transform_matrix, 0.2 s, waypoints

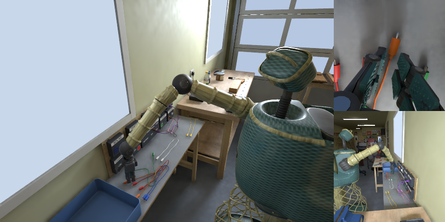R 799 145 30, 2 3 -100, 67 -74 -1, 22. Base. Camera 325 843 942, 27 -84 -48, -96 -29 -2
matrix: 0.741 0.671 0.022 0.799 0.670 -0.742 0.030 0.145 0.037 -0.008 -0.999 0.030; gripper: 0.022
base: 0.000 0.000 0.000

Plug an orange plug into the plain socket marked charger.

matrix: 0.741 0.671 0.022 0.798 0.670 -0.742 0.030 0.145 0.036 -0.007 -0.999 0.022
base: 0.000 0.000 -0.001
